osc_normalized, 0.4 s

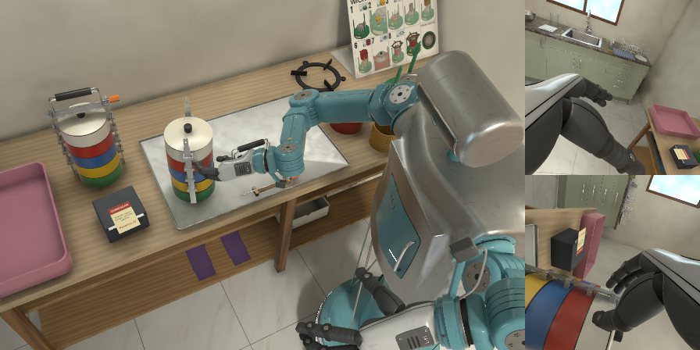R 575 -242 213, 52 -73 -43, 84 52 13, 41, tips 16 20 125, 21 75 126, 4 77 125. L 435 317 545, 44 -72 -54, -82 -57 10, 96, tips 15 12 123, 21 -106 124, 4 -106 125. Base. Camera 596 560 1137, -12 -62 -77, -99 15 4

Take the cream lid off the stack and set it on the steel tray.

[0.018, -0.282, 0.372, 0.063, 0.121, 0.414, 0.34, 0.000, 0.060, -0.011, 0.000, -0.045, -0.008, 0.000, -0.020, 0.000, 0.000, 0.000, 0.000, 0.000, 0.000, 0.000, -1.00, 0.000, 0.000, 0.000, 0.000, 0.000, 0.000, 0.000, 0.000, 0.000, 0.000, 0.000, 0.000]
